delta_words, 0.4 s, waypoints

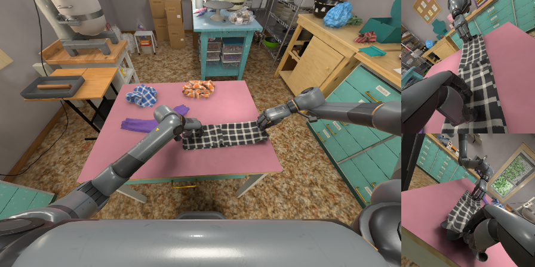R 322 536 420, -18 98 -2, -98 -18 -6, 0, tips 16 44 121, 24 58 124, 6 59 124, -13 52 121. L -29 566 388, 3 100 0, -86 3 -50, 30, tips 17 -23 124, 26 -70 125, 6 -70 125, -15 -70 121. Base. Head 0 54. Camera 700, 0 81 58, 100 0 0

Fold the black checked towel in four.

R right 10 up 5 away 1 tipleft 3t506526486i498480491m500490495r500500500 L left 1 down 2 tipaway 0 open 2t500502500i500500500m500500500r500500500 B500500500
